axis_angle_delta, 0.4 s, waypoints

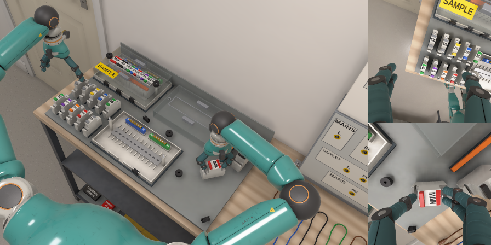R 486 -211 81, 0 -1 -100, 58 -81 1, 50, tips 0 -34 145, 12 33 147, -12 33 147. L 576 400 187, 0 0 -100, 0 -100 0, 126, tips 0 75 145, 12 -74 147, -12 -74 147. Base. Camera -137 -274 1126, 57 17 -80, 35 -93 6

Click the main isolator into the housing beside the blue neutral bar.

right position: 0.0 0.0 -0.6; rotation: 0.29 -0.05 0.96 0.5; gripper: 2.6; thumb: 0.0 0.2 0.0; index: 0.0 -0.9 0.0; middle: 0.0 -0.5 -0.1
left position: 0.0 0.0 0.0; rotation: -0.36 -0.31 0.88 0.5
base: -0.1 0.0 0.0
